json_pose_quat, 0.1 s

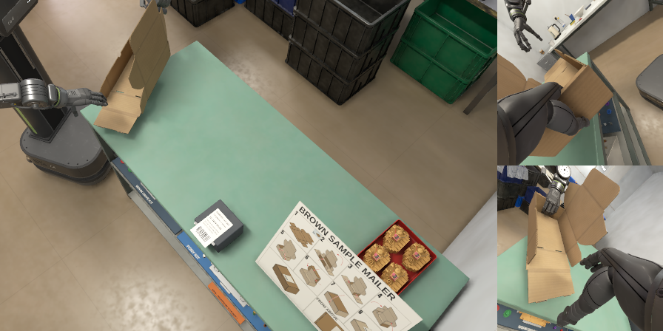R 511 -257 988, 9 11 -99, 63 77 14, 81, tips 12 -11 103, 18 88 105, 3 90 105, -11 90 102, -24 88 86. L 519 150 876, 0 -3 -100, 11 99 -3, 3, tips 13 -32 104, 17 -48 105, 3 -47 105, -10 -46 102, -24 -44 91. Base. Camera 1229 -879 2084, -12 47 -88, 95 31 4
{"right": {"position": [0.511, -0.257, 0.988], "rotation": [0.022, 0.334, 0.940, 0.069], "gripper": 0.081, "thumb": [0.012, -0.011, 0.103], "index": [0.018, 0.088, 0.105], "middle": [0.003, 0.090, 0.105], "ring": [-0.011, 0.090, 0.102], "little": [-0.024, 0.088, 0.086]}, "left": {"position": [0.519, 0.150, 0.876], "rotation": [0.001, -0.054, -0.998, 0.014], "gripper": 0.003, "thumb": [0.013, -0.032, 0.104], "index": [0.017, -0.048, 0.105], "middle": [0.003, -0.047, 0.105], "ring": [-0.010, -0.046, 0.102], "little": [-0.024, -0.044, 0.091]}, "base": [0.000, 0.000, 0.000]}

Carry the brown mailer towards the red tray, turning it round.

{"right": {"index": [0.018, 0.090, 0.105], "little": [-0.024, 0.088, 0.085]}, "left": {"position": [0.520, 0.150, 0.876], "rotation": [0.000, -0.054, -0.998, 0.016], "gripper": 0.000, "thumb": [0.014, -0.070, 0.079], "index": [0.016, -0.022, 0.090], "middle": [0.004, -0.035, 0.099], "ring": [-0.010, -0.042, 0.100], "little": [-0.023, -0.041, 0.090]}, "base": [0.003, 0.058, -0.097]}
